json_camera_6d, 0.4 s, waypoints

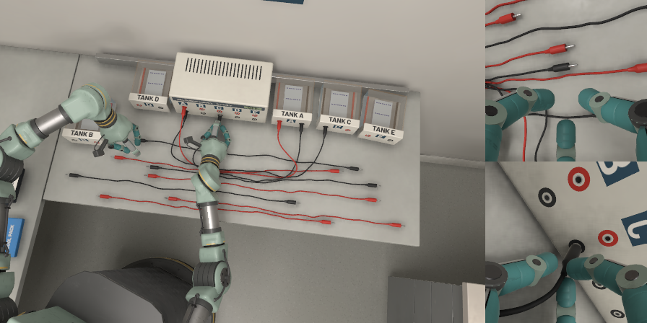R -84 -120 1275, 11 -77 63, 88 -21 -42, 12, tips 0 -17 146, 8 5 143, -14 8 146. L -341 -42 1159, 22 49 84, -97 23 12, 25, tips 0 21 147, 17 -10 147, -18 -10 147. Base. Camera 1242, 0 -25 -97
{"right": {"position": [-0.084, -0.120, 1.275], "rotation": [-0.455, -0.602, -0.657, 0.884, -0.212, -0.417], "gripper": 0.012, "thumb": [0.000, -0.017, 0.146], "index": [0.008, 0.005, 0.143], "middle": [-0.014, 0.008, 0.146]}, "left": {"position": [-0.341, -0.042, 1.159], "rotation": [0.140, 0.841, -0.523, -0.965, 0.234, 0.118], "gripper": 0.025, "thumb": [0.000, 0.021, 0.147], "index": [0.017, -0.010, 0.147], "middle": [-0.018, -0.010, 0.147]}, "base": [0.000, 0.000, 0.000]}

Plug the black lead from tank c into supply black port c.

{"right": {"position": [-0.084, -0.121, 1.273], "rotation": [-0.451, -0.592, -0.668, 0.886, -0.205, -0.416], "gripper": 0.022, "thumb": [0.000, -0.019, 0.146], "index": [0.017, 0.009, 0.147], "middle": [-0.015, 0.009, 0.146]}, "left": {"position": [-0.341, -0.043, 1.160], "rotation": [0.140, 0.840, -0.524, -0.965, 0.234, 0.116], "gripper": 0.026, "thumb": [0.000, 0.022, 0.147], "index": [0.017, -0.010, 0.146], "middle": [-0.018, -0.011, 0.147]}, "base": [0.000, 0.000, 0.000]}
